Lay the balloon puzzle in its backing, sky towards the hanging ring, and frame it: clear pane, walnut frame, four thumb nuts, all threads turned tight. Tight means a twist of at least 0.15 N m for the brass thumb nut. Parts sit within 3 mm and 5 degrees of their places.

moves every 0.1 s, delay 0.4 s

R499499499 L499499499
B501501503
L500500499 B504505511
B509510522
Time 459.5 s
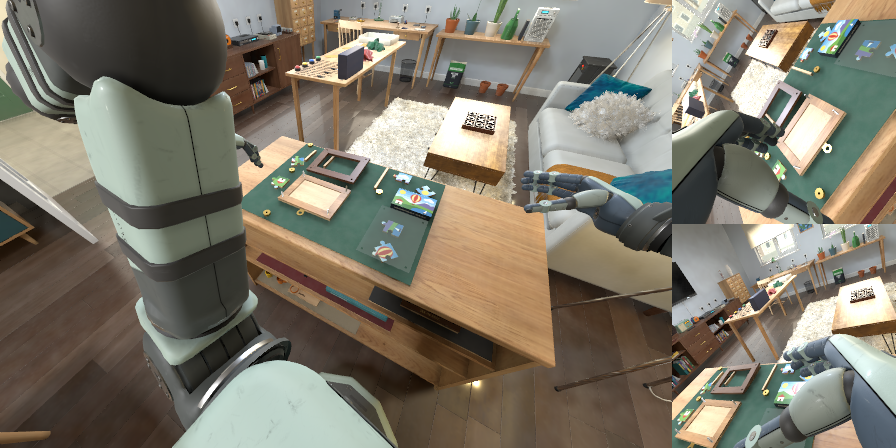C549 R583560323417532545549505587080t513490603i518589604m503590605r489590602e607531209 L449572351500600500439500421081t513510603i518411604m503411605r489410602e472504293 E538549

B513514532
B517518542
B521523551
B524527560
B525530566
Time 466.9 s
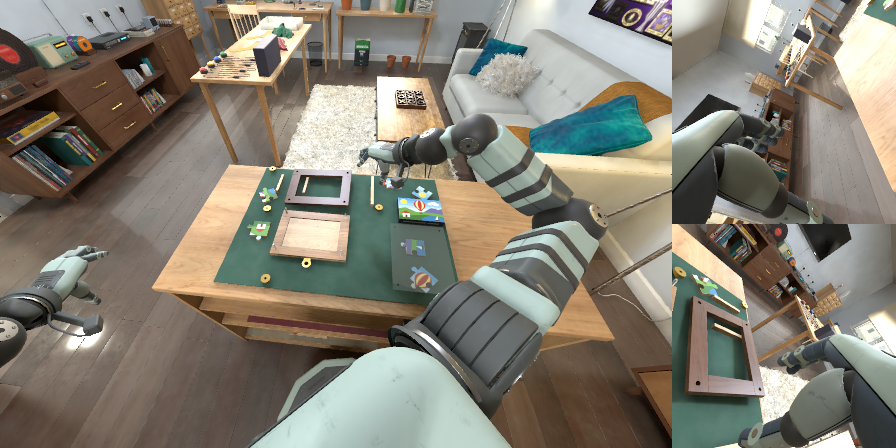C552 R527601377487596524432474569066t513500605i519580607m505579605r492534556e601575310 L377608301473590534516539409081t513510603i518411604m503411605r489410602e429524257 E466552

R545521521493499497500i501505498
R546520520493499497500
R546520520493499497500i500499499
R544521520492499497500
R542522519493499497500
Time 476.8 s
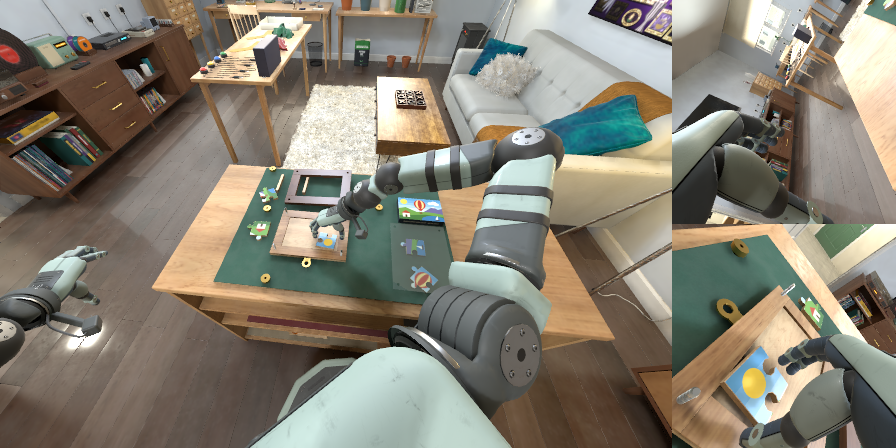C552 R494637348499600500402499517066t512500604i520579605m506579605r492534555e577554328 L376608300473590534516539409081t513510603i518411604m503411605r489410602e429523256 E466552

R500500499
R500502499
R500504499
R500504499
R500503499
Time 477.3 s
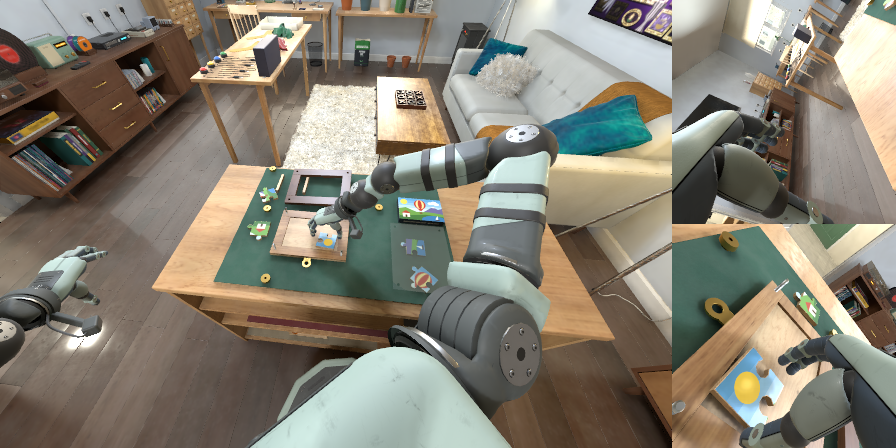C552 R493637349500600500402500521066t512500604i520579605m506579605r492534555e575553329 L376608300473590534516539409081t513510603i518411604m503411605r489410602e429523256 E466552

hold
hold
Rt501500500
R500502498
hold
hold
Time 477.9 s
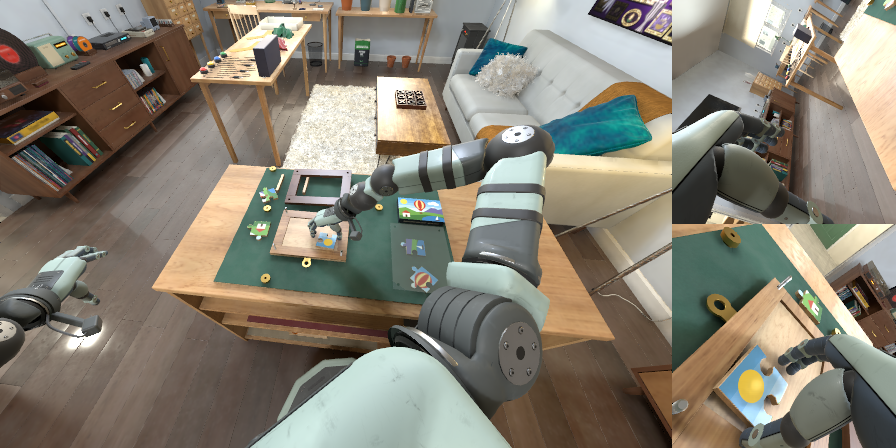C552 R493639349500600500402500521067t512499604i520579605m506579605r492534555e575553330 L376608300473590534516539409081t513510603i518411604m503411605r489410602e429523256 E466552

Rt501502501
hold
Rt500504501i500499500m500498501
Rt500507500i500495500m500494500
R501501499t500510500i500492500m500491500
Rt500511500i500490500m500495500
Rt500511500i500496500m500495500
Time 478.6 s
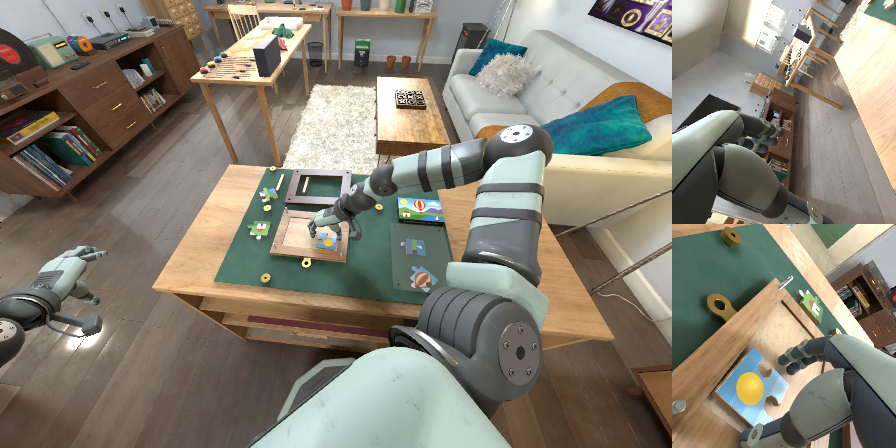C552 R493639349500600500402501521068t513498605i520579605m506579605r492534555e574553330 L376608300473590534516539409081t513510603i518411604m503411605r489410602e429523257 E466552

Rt500506500i500496500m500496500
Rt500506500i500497500
Rt500502500
Rt500506501i500499500
Rt500509500i500498499m500498499r500500498
